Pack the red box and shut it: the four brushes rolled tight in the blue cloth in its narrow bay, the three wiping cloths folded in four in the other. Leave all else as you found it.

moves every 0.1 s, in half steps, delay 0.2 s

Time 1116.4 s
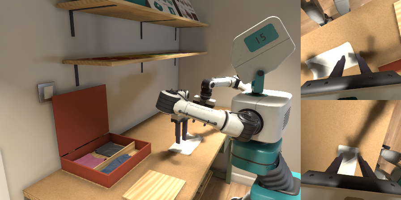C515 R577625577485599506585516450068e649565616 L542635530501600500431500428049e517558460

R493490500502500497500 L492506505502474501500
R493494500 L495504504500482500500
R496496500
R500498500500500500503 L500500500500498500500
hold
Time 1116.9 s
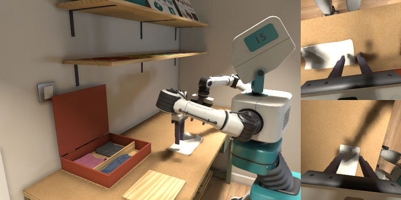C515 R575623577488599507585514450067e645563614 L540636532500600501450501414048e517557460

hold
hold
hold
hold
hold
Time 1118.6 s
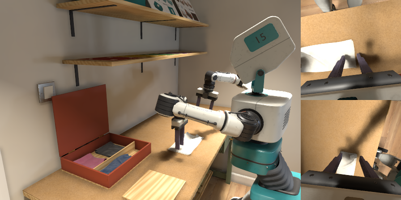C515 R585615588486599508585516450070e659563617 L540644532501600502450502414048e516561461

R518484521e526494500 L502514501
R512490515e517494499 L500510500
R507496507500500500500e512498500 L498506499502500501500
L500502500
hold
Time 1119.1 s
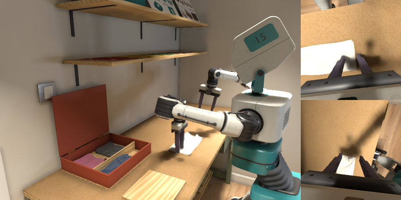C515 R590611594485598509585517450070e667562617 L541648532502600502450503414048e515564461

hold
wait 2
L500500500
L500504500
L500506500
L500506500
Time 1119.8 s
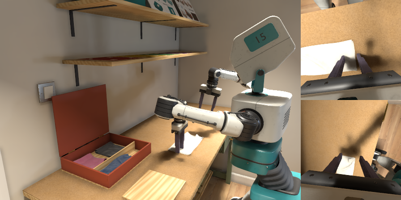C515 R591611594485598509585517450070e667562617 L540649532501600503450503414048e515564461

L500506500
L500506500
L500506500
L500508500
hold
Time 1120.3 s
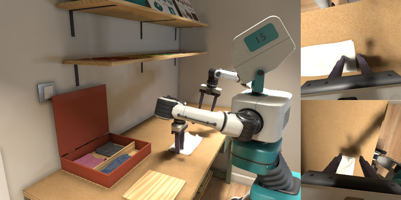C515 R591611594485598509585517450070e667562617 L541650532501600503450503414048e515564461

R499500502
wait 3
L500508500500500500496
L501506503
L502506504501500498500
L503506507
L504506505501500498496
L505504508
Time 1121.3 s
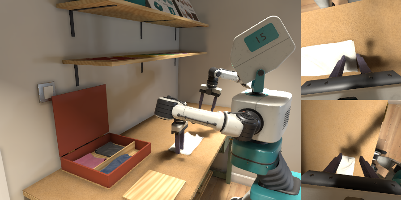C515 R591611594485598509585517450070e667562617 L541650532502600503450504414045e515565461

L503504507501500498496
L505506508
L504504505503500499496
L505504508
L504504505501500498496
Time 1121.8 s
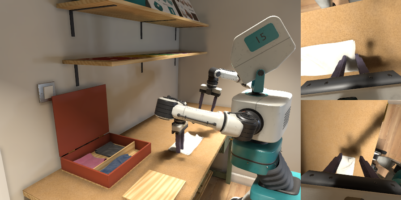C515 R591610594485598509585517450070e667562617 L541650534502600504450505414033e515565462

L505504508
L504504505503500499496
L505506508504500498500
L504504505504500498496
L503504507504500498500
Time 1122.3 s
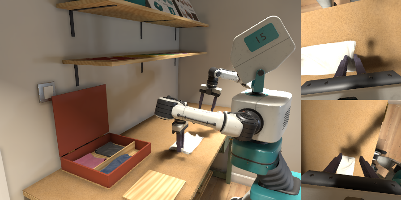C515 R591611594485598509585517450070e667562617 L542650535503600505450506414025e515565463

L505504508504500498496
L506504509
L505504508502500497496
L505504508
L503504507503500499496
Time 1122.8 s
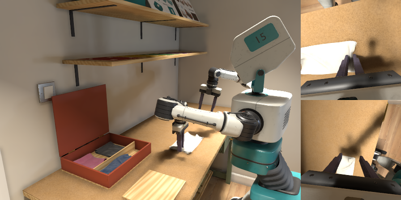C515 R591610594485598509585517450070e667562617 L543650536504600507450508414015e515565462

hold
L502504504500500500497
L502504501
L500504500501500498497
hold
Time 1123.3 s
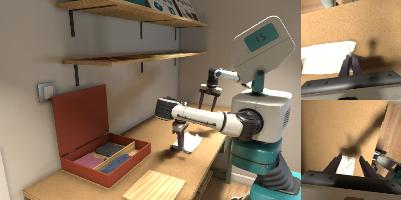C515 R591610594485598509585517450070e667562617 L543650537504600507450509414010e515566463

hold
hold
hold
hold
L500506500
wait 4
L498504499
hold
hold
L500496500
L502490501499500502500
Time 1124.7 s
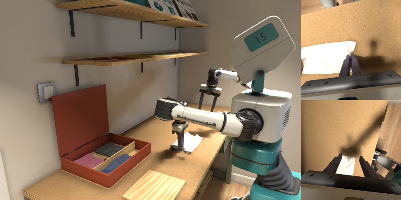C515 R591611594485598509585517450070e667562617 L543650537505600508450510414008e515566462

L502478504496500502497
L503470507
L503466507497500501500
L504468505
L504466505498502503500
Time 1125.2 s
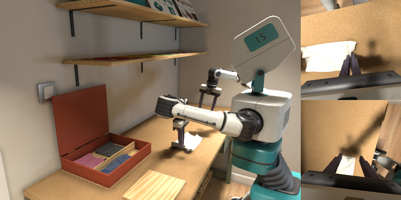C515 R591611594485598509585517450070e667562617 L544645538504600506450508414007e516564464

L503466507
L503468507497500501500
L505468508497500501500
L507468507496500502500
L506468506496500502500e510478514
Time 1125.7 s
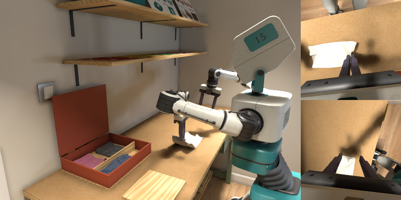C515 R591611594485598509585517450070e667562617 L545636539503600505450505414006e517560466

L506468506e511476512
L506468509497500501500
L507468507
L506468506497500501500
L506468506496500502500
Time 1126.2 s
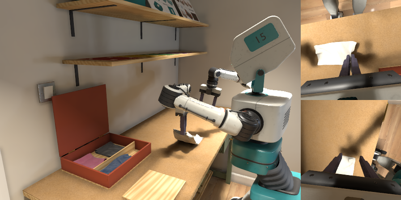C515 R591611594485598509585517450070e667562617 L547627541501600502450502414006e520554469

L505470508
L506476506
L504482505499500502500
hold
L500498500
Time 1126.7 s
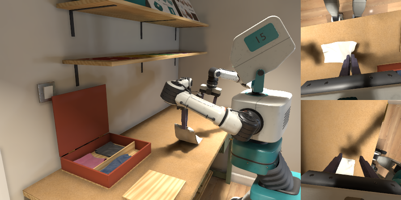C515 R591611594485599509585517450070e667562617 L548619543500600500450500414006e522550472

hold
hold
L501490503
L501480506500498500500
L503468507
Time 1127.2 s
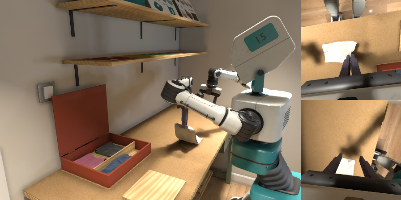C515 R591611594485598509585517450070e667562617 L548618543499600500450499414006e523550473

L503460507500496500500
L504456509500494500500
L504458509
L504458509500496500500e515478507
L501458510500494500500e517476506
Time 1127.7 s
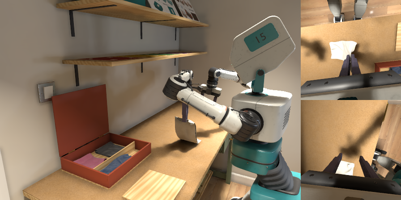C515 R591611594485598509585517450070e667562617 L549608545500600500453500412006e525546474

L502456508
L502458508500496500500
L496460502503490499500
L489464495506484499500
L480466490509480496500
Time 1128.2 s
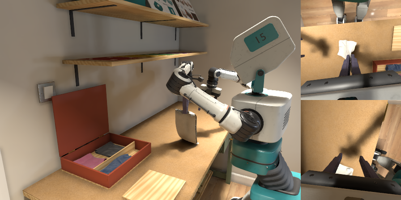C515 R591611594485599509585517450070e667562617 L549597548500600500457500410006e529541476

L476470485512478496500
L475470484513476499500
L475468484513476499500
L476468485511476498500
L476470482511476498500
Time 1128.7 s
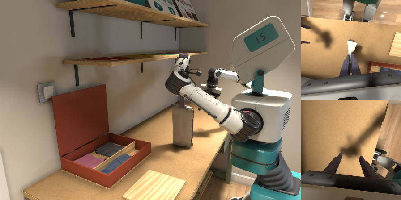C515 R591611594485598509585517450070e667562617 L544588544501599511476511404006e527539467

L476470482511476498500e498490454
L475468484513474499500
L471474482513474499500
L471480479510476499500
L468486475509476501500
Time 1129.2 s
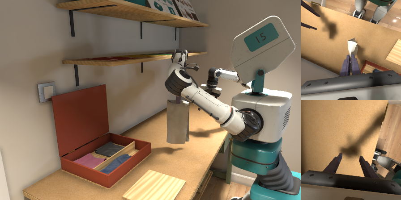C515 R591610594485598509585517450070e667562617 L537579540499597522499522403006e526537455

L465492473508476503500
L463494472508476503500
L465494473506476502500
L466494471506476502500
L464494470507476504500
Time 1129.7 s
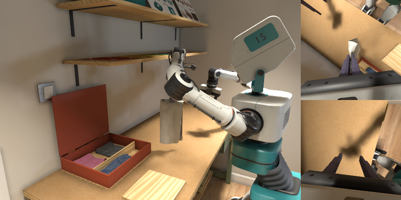C515 R591611594485599509585517450070e667562617 L528576533492595530520531407006e525538444

L464492470507476504500e506502461
L466492471508478503500
L465492473508478503500
L463496472505476503500
L464494470505476503500
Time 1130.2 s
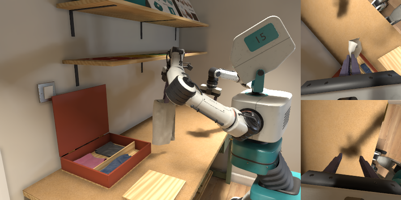C515 R591611594485598509585517450070e667562617 L518574525483593534539538416006e525540434

L464492470508476503500
L463494472510476504500
L462496474508476505500
L461496475506478506500
L458496476505478508500e506504480
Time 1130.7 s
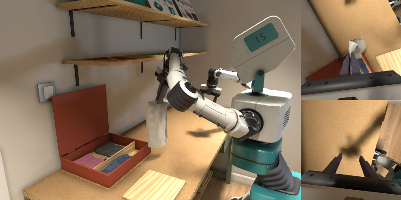C515 R591611594485598509585517450070e667562617 L508573517473590535555545429006e526543426

L457498478506478509500e507502481
L457498478506478509500
L458498476506476509500
L458498476507476507500
L458496476507478507500
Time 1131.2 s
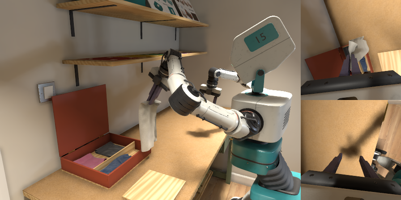C515 R591611594485598509585517450070e667562617 L496572511459585533565553445006e527545420

L459498479506480509500
L458498495505486510500
L459500512505494510500
L458500521505498510500
L460500522506500509500
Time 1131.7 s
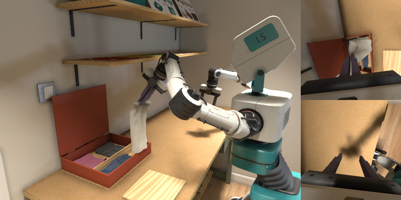C515 R591610594485598509585517450070e667562617 L485572507448579530568561459006e527548418

L468498520505500508500e500496504
L477498514503500507500
L489498507
L497500501502500501500
L500500500
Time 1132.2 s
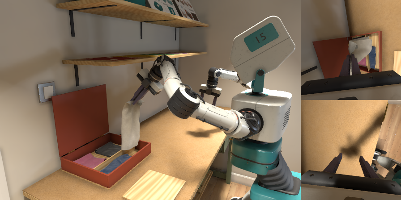C515 R591611594485598509585517450070e667562617 L477572512442575533564566462006e526548420

hold
hold
hold
hold
hold
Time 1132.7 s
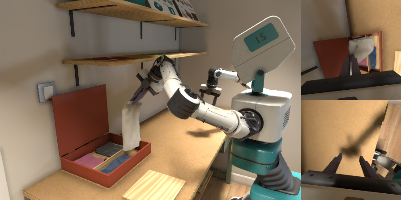C515 R591611594485598509585517450070e667562617 L476572512442574534564567462006e526548420

hold
hold
hold
hold
hold
